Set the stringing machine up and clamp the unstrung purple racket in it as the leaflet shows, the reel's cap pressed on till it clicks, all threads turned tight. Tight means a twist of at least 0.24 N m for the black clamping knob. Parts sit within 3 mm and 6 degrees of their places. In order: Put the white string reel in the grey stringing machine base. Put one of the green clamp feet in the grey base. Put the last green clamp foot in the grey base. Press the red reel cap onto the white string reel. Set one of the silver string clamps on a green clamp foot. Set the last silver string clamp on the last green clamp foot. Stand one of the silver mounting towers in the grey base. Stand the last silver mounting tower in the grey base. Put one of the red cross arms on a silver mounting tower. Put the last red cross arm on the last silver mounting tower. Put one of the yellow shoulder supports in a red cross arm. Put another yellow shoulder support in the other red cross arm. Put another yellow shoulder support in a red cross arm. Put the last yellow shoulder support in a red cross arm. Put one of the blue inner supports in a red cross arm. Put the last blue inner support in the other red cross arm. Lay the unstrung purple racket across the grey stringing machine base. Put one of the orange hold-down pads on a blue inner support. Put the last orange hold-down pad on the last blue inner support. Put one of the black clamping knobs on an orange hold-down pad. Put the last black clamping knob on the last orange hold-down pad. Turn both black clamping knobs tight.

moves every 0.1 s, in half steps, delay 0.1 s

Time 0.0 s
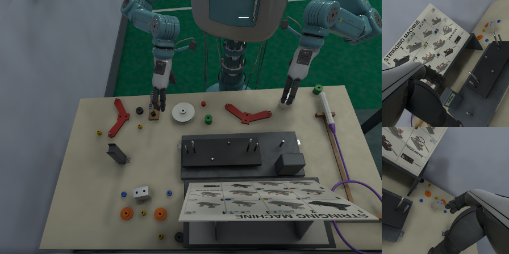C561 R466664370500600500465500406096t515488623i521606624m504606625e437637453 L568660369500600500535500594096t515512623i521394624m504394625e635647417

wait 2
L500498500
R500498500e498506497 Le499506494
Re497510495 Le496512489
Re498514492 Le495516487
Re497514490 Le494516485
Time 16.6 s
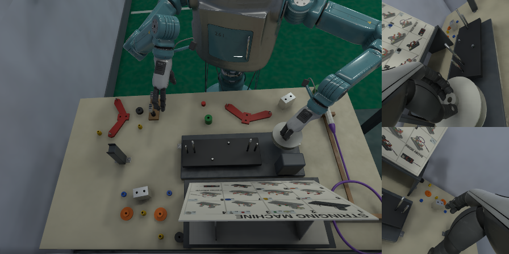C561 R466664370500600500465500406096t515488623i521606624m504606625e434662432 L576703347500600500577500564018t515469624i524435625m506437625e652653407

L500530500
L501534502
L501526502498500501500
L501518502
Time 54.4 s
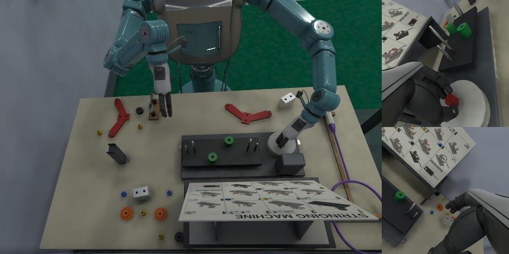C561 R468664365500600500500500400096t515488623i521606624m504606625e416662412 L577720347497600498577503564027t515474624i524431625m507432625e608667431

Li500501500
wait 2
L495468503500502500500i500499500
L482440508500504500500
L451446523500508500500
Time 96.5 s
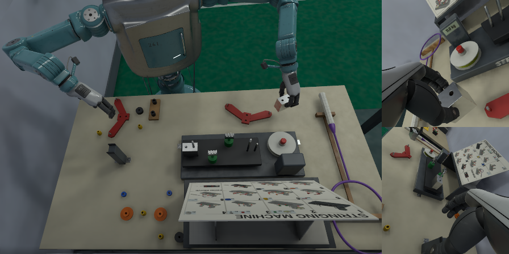C561 R402677367500600500586500449070t515504625i524589625m507589625e325649418 L582712389500600500462500593030t515475624i523430625m506430625e582654485

L442444429500518500500
L442444429500516500500
L444444428500516500500
L444444428500516500500
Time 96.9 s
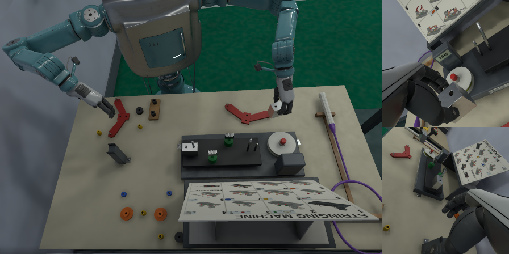C561 R402677367500600500586500449070t515504625i524589625m507589625e325649418 L570700374500600501474499597030t515475624i523430625m506430625e580653471

L444444428497516499500
L444444428497518499500e469478424
L443444431500518500500e463476427
L442444429500516500500e456474426
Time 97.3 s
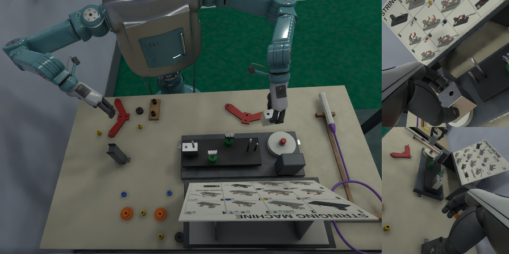C561 R402677367500600500586500449070t515504625i524589625m507589625e325649418 L558689359500600500486500599030t515475624i523430625m506430625e575651455

L445446430500516500500e451474429
L446446432497516499500
L453466441497514499500
L464496456500512500500
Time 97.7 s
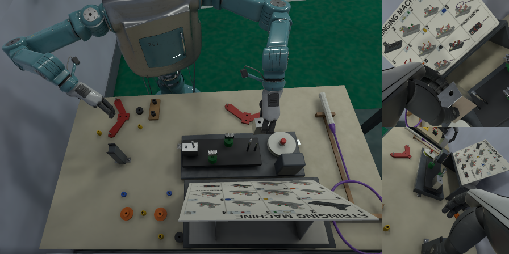C561 R402677367500600500586500449070t515504625i524589625m507589625e325648418 L547678344500600500498500600030t515475624i523430625m506430625e565645439

L478512473500508500500
L491510489
hold
hold
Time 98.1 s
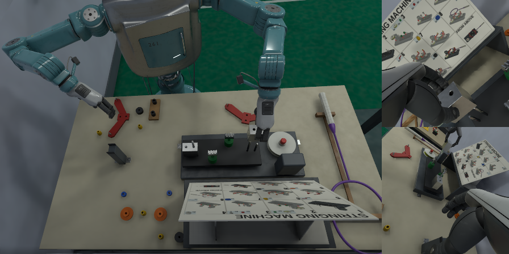C561 R402677367500600500586500449070t515504625i524589625m507589625e325648418 L543680339500600501503499600030t515475624i523430625m506430625e559645433

hold
L501510502
L501518502498496501500
L501520502
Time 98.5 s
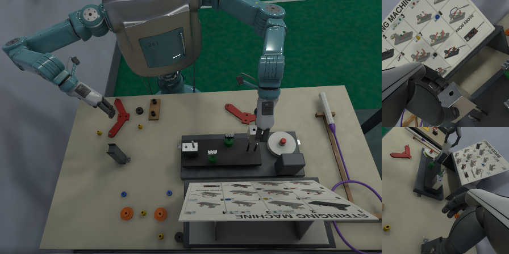C561 R402677367500600500586499449070t515504625i524589625m507589625e325648418 L543681340500600500502500600030t515475624i523430625m506430625e559646433

L501516502
L498512501
L498508501
L500508500
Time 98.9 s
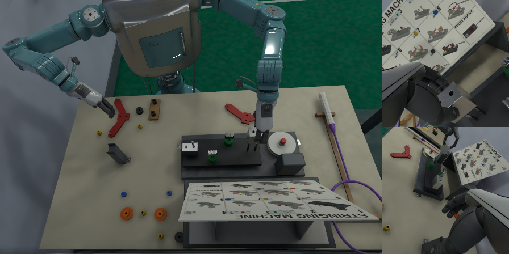C561 R402677367500600500586499449070t515504625i524589625m507589625e325648418 L543685340500600500501500600030t515475624i523430625m506430625e560648434

L500506500
L500504500
hold
hold
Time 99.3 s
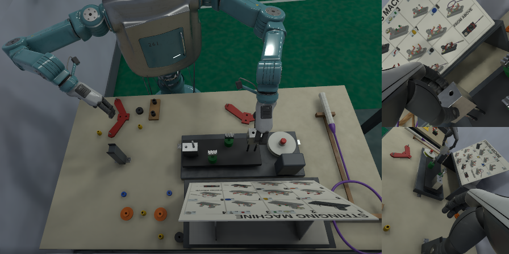C561 R402677367500600500586499449070t515504625i524589625m507589625e325648418 L543687340500600500501500600030t515475624i523430625m506430625e560649434

hold
L500514500
L500534500
L501550502
L500554500
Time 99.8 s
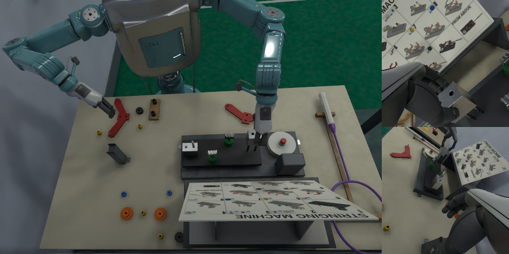C561 R402677367500600500586499449070t515504625i524589625m507589625e325648418 L543690340500600500501500600030t515475624i523430625m506430625e560651434

L500554500e501520502
L500554500e499518498
L501554502
L498554501
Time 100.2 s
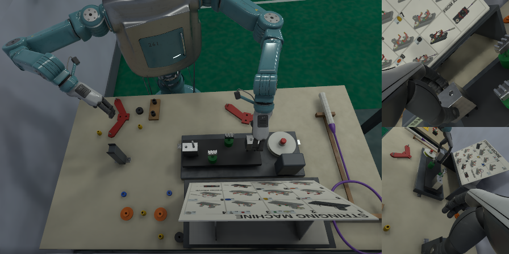C561 R402677367500600500586500449070t515504625i524589625m507589625e325648418 L543702340500600500501500600030t515475624i523430625m506430625e560656435

L498546501
L500536500t502481495i499509498m499510497
L500520500t501494499i500503500m500503499
Lt500501500i500499500m500499500
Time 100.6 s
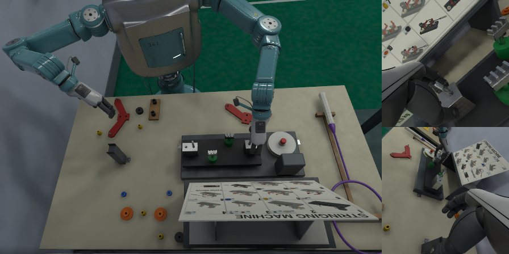C561 R402677367500600500586499449070t515504625i524589625m507589625e325648418 L543712340500600500501500600030t515475624i523430625m506430625e559661435

Lt500501500i500499500
Lt500501500i500498500m500498500
Lt500502500i500498500m500498500
Lt500506500i500495500m500495500
Li500496500m500497500
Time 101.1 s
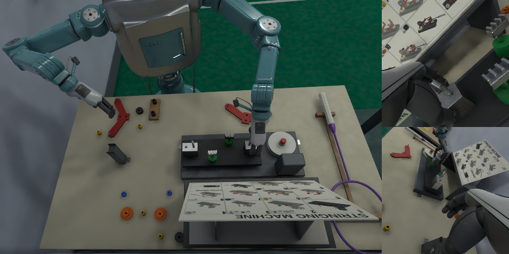C561 R402677367500600500586499449070t515504625i524589625m507589625e325648418 L543713340500600499501501600037t515478625i524427625m506427626e559661435

Lt500503500i500499500
hold
Li500501500
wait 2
R495528519501492502500 L503464501500502500500t500505500i500495500m500495500
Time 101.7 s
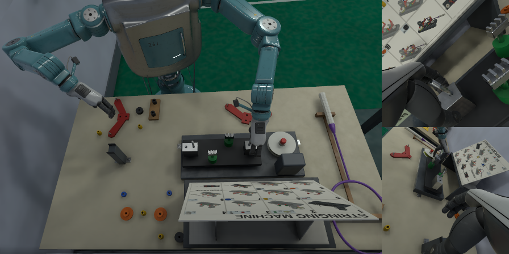C561 R402677367500600500586499449070t515504625i524589625m507589625e325648418 L543713340500600500501500600043t515482625i524425625m506424626e559661435

R489558541501482502500 L507428505500504500500t500510500i500489500m500490500
R487578558500476500500 L527408519500510500500t500513500i500487500m500487500
R485584563500474500500 L544412537502516499500
R486588565500474500500 L541428564502518499500e550466557
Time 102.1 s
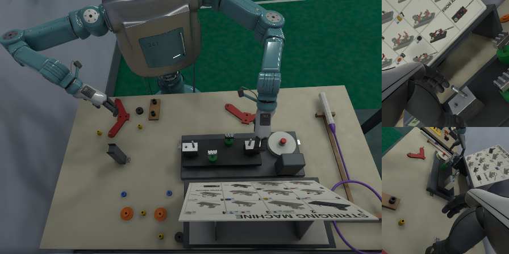C561 R400690376500600500592500461070t515504625i524589625m507589625e321646425 L547699342500600499506501600064t515492625i524413626m506413626e562656436

R485590563500474500500 L523444590500518500500e560476579
R483590564502472499500 L508460608501518502500e559482589
R485590563502472499500 L501468612501518502500
R488592553500474500500 L495474613503518501500
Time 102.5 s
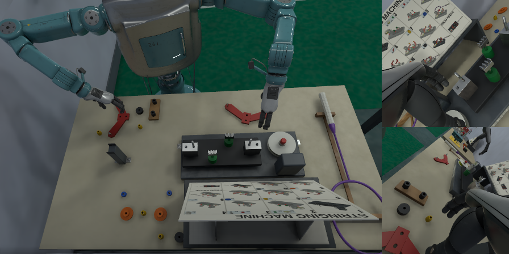C561 R397709389500600500598500480070t515504625i524589625m507589625e319641433 L551687361500600499519501598070t515496625i524411625m506411626e573651452

R490594540500476500500 L490474613503518501500
R493586525500478500500 L487476613503518501500
R496570514501482502500 L487478613503518501500
R498540505501488502500 L487480613503518501500
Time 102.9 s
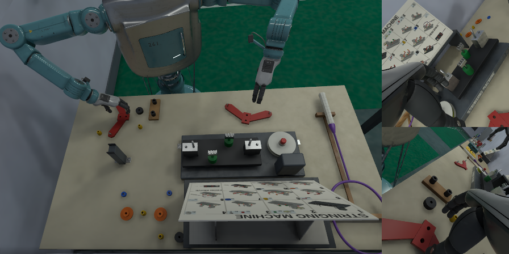C561 R395727397500600500600500496070t515504625i524589625m507589625e319644431 L549682385501600499532501595070t515496625i524411625m506411626e581649472

R499514503 L487480608503518501500
L488484594503516501500
R500500500 L489488575501512502500
L492494543
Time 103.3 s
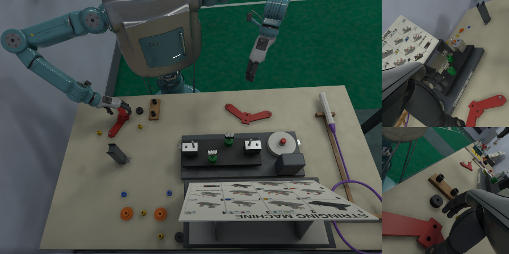C561 R395731397500600501600500500070t515504625i524589625m507589625e320647429 L547678406501600499543500590070t515496625i524411625m506411626e583647491

L497498515503502501500
hold
hold
L500500500
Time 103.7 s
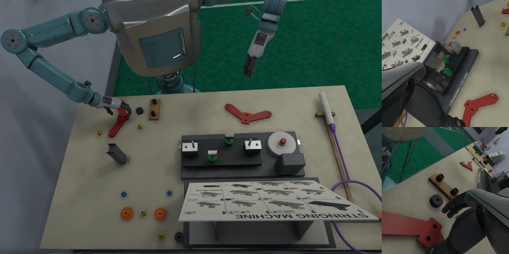C561 R395731397500600501600500500070t515504625i524589625m507589625e320647429 L546677410500600500544500590070t515496625i524411625m506411626e582646496

R500510500
R502532499500502500500t500506500i500497500m500497500
R502544499t500501500i500498500m500498500
R502540499t500504500i500497500m500497500
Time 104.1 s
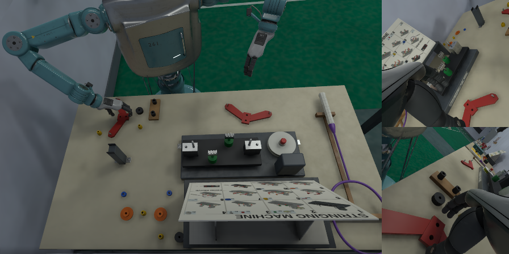C561 R395735397500600501600500499066t515507625i524588625m507588625e320649428 L546677410500600500544500590070t515496625i524411625m506411626e582646496

R500526500t501511499i500493500m500494499
R500512500t500500499i501500500m500499500
Rt500497500i500502500m500501500
Rt500494500
